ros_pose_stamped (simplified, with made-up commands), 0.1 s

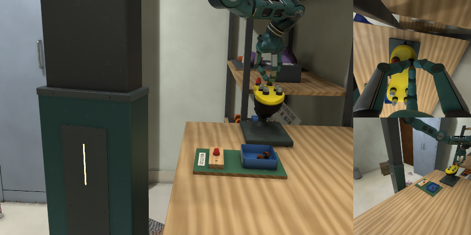R 486 -367 1015, 8 -7 -99, -16 -99 5, 9, tips 0 -13 152, 11 6 152, -11 6 152. Base. Camera -880 -432 1207, 93 28 -25, 29 -96 1
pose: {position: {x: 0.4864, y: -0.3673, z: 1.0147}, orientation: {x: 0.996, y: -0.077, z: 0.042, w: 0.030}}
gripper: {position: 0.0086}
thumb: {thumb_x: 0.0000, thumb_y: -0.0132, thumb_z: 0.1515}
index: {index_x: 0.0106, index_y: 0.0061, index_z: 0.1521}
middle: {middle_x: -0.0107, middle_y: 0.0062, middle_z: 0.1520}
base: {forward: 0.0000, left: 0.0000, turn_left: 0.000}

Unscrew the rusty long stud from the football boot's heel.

pose: {position: {x: 0.4854, y: -0.3667, z: 1.0144}, orientation: {x: 0.995, y: -0.080, z: 0.042, w: 0.031}}
gripper: {position: 0.0000}
thumb: {thumb_x: 0.0000, thumb_y: -0.0118, thumb_z: 0.1504}
index: {index_x: 0.0083, index_y: 0.0047, index_z: 0.1503}
middle: {middle_x: -0.0083, middle_y: 0.0047, middle_z: 0.1502}
base: {forward: 0.0001, left: 0.0000, turn_left: 0.000}
